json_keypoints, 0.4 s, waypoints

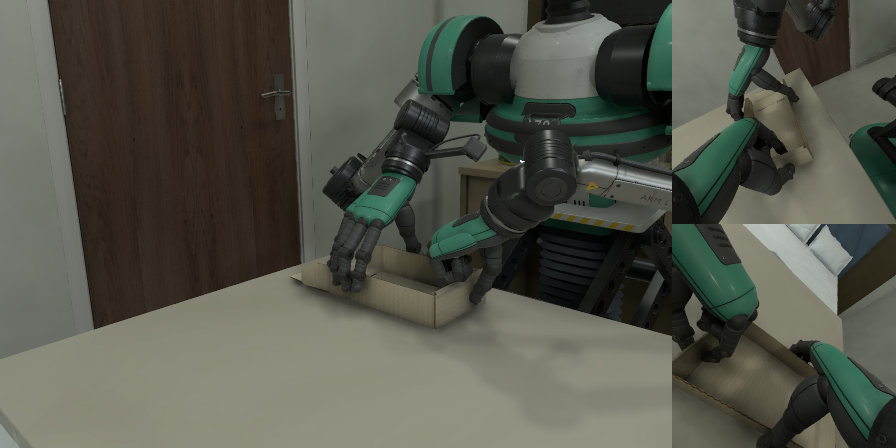R 452 -48 31, 0 0 -100, 100 7 0, 96, tips 15 -21 118, 21 114 119, 4 114 121, -12 115 117, -28 109 99. L 428 73 25, -19 -9 -98, -17 98 -6, 0, tips 16 -38 122, 16 -60 124, 7 -45 63, -10 -41 57, -22 -41 52. Base. Camera 1052 521 319, -65 -72 -25, -74 67 -3
{"right": {"points": [452.0, -47.5, 150.9, 393.9, -51.8, 31.0, 509.6, -43.8, 30.7], "thumb": [15.0, -20.6, 118.5], "index": [20.9, 113.6, 119.2], "middle": [4.0, 114.4, 121.0], "ring": [-12.4, 115.0, 117.1], "little": [-27.7, 109.4, 98.7]}, "left": {"points": [450.9, 83.9, 141.8, 425.9, 82.8, 24.0, 429.2, 63.1, 25.2], "thumb": [16.3, -37.6, 122.4], "index": [16.3, -59.5, 124.4], "middle": [6.7, -45.0, 63.3], "ring": [-9.8, -41.1, 57.0], "little": [-21.6, -41.1, 51.6]}, "base": [0.0, 0.0, 0.000]}

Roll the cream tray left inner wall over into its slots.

{"right": {"points": [451.8, -47.6, 150.8, 393.8, -51.8, 30.9, 509.5, -43.8, 30.8], "thumb": [15.0, -19.9, 118.5], "index": [21.0, 113.4, 119.5], "middle": [4.0, 114.3, 120.9], "ring": [-12.6, 114.2, 117.2], "little": [-28.6, 112.0, 96.6]}, "left": {"points": [450.6, 84.3, 138.1, 425.5, 83.2, 20.3, 428.9, 63.5, 21.5], "thumb": [15.7, -42.6, 121.0], "index": [17.0, -52.1, 121.9], "middle": [6.7, -45.0, 63.2], "ring": [-9.8, -42.9, 55.7], "little": [-21.4, -41.5, 51.2]}, "base": [0.0, -0.1, 0.000]}
